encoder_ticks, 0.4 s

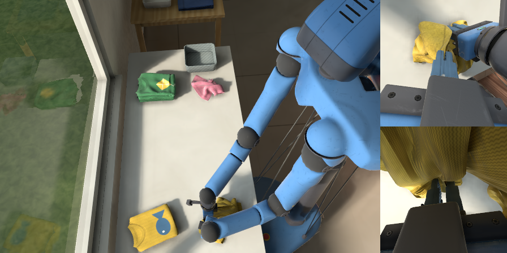R joints -45 37 31 2 -66 -135, 452 170 18, 1 5 -100, 1 100 5, 13. L joints 20 7 97 25 -112 -33, 455 260 148, 0 -42 -91, -35 -85 40, 2. Torso joints 779. Base. Camera 492 757 1676, 1 -56 -83, -100 5 -5
1533,2466,2403,2070,1302,514,13,2277,2132,3151,2333,778,1673,2,779,0,0,2048

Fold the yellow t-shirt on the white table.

1535,2466,2398,2071,1308,511,0,2277,2134,3148,2334,777,1673,0,779,0,0,2048
